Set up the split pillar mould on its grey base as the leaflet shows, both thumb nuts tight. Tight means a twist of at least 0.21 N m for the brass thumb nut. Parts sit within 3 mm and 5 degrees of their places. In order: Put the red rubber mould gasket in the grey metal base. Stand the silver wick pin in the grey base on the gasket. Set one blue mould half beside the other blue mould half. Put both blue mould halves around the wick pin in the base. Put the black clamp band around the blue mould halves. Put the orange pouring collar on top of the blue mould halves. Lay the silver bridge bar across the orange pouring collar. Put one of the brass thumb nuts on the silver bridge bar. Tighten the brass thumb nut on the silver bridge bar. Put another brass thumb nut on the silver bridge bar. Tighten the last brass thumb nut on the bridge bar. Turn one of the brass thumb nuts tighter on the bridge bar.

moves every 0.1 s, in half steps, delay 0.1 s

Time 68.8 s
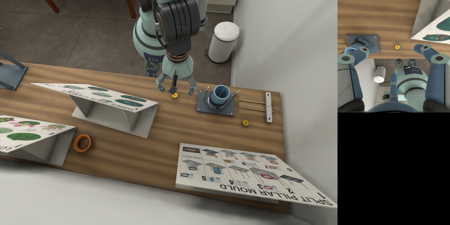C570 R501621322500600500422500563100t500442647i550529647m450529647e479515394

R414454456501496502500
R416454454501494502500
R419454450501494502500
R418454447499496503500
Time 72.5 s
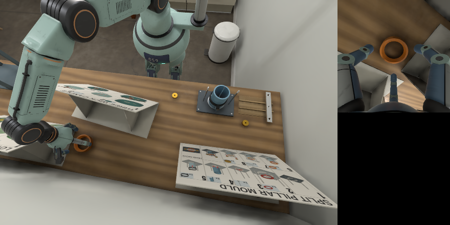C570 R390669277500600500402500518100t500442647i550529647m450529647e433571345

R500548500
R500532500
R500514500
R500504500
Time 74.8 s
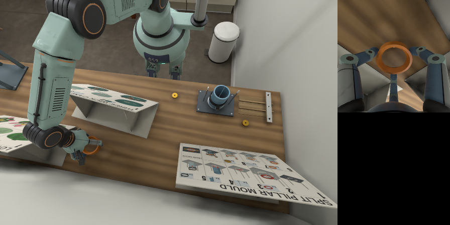C570 R407669273500600500400500493077t500454646i541523647m460523646e441566342

R591482483502462499500
R592482485502462499500
R590480486500462500500
R589476488499462498500
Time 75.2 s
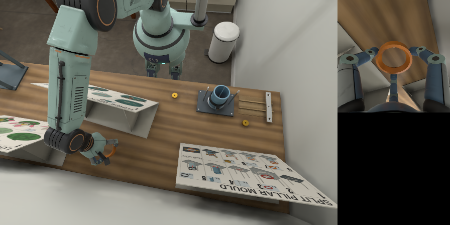C570 R427666269499600500406499465077t500454646i541523647m460523646e452561341

R590474492499462498500
R589474495500464500500
R588472499502464499500
R587470503502464499500
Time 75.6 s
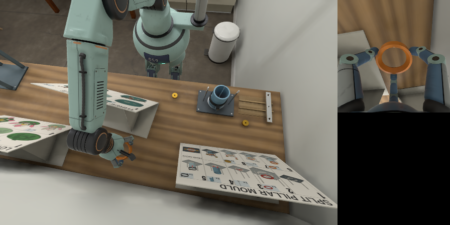C570 R446660268499600499420499440077t500454646i541523647m460523646e462555342

R586466506499462498500
R585466510499462498500i487491498
R585464515502464499500
R582464520502464499500
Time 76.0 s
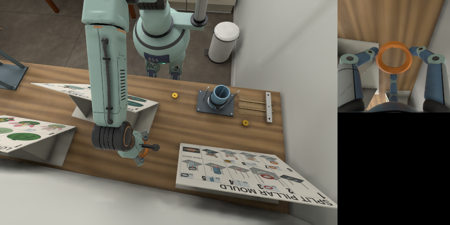C570 R465653269500600499440499420077t500454646i541523647m460523646e471548346

R579464525500462500500
R579462531499462498500
R579462536501464497500
R577464538502464499500
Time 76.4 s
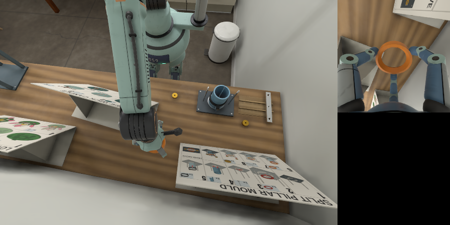C570 R483645275500600499465499406077t500454646i541522647m460523646e478541352

R575466543502462499500
R574468548502462499500
R573470550502462499500
R571472551500464500500
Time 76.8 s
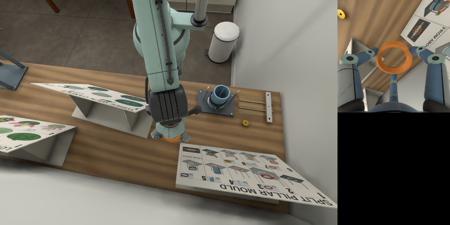C570 R499638284500600499493499400077t500454646i541522647m460523646e484534360

R570474553500464500500
R568478556502464499500
R569480558501464497500
R570482560501462497500
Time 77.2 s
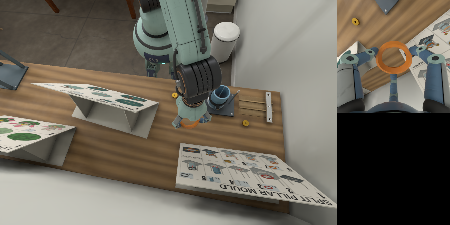C570 R515632296499600499521499402077t500454646i541522647m460523646e489528369

R568486560502462499500
R570488560502462499500
R570492560502464499500
R570494561502464499500
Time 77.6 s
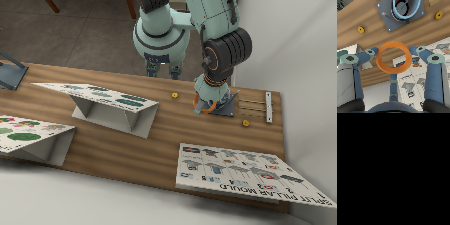C570 R530629309500600499548499412077t500454646i541522647m460523646e492524376

R570496561502462499500
R568500560502464499500
R558518551499470498500
R546538540499476498500
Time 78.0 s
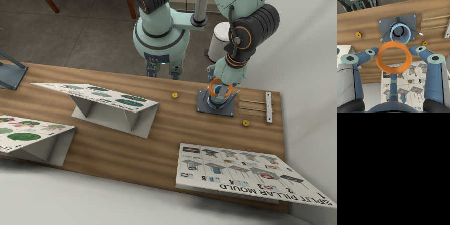C570 R545628323500600500570500428077t500454646i541522647m460523646e496522381

R526546521502486499500
R508542506
R500524500
hold
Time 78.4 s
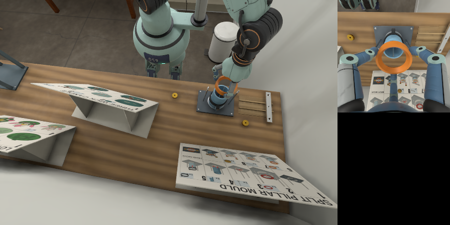C570 R551637328500600500578500437077t500454646i541522647m460523646e501524379

hold
hold
hold
R499516498
